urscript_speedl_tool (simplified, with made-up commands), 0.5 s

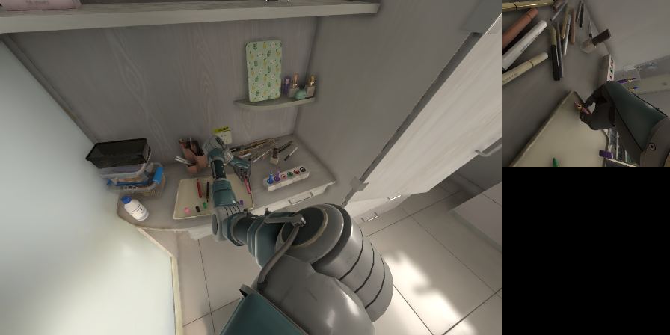R -36 632 507, 11 94 -32, 95 -1 30, 0, tips 15 41 124, 16 62 125, 7 43 64, -10 41 57, -22 41 52. Base. Head -53 47. Camera 655, 0 74 68, 100 0 0

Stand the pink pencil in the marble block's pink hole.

speedl(in_tool([-0.094, 0.021, -0.120, -0.08, 0.10, -0.25]), a=5)
rq_move(255)
set_thumb([0.000, 0.000, 0.000])
set_index([0.000, 0.000, 0.000])
set_middle([0.000, 0.002, -0.001])
set_ring([0.000, 0.002, -0.002])
set_little([0.000, 0.002, -0.001])
set_base([0.000, 0.000, 0.000])
set_head([0.00, 0.00])
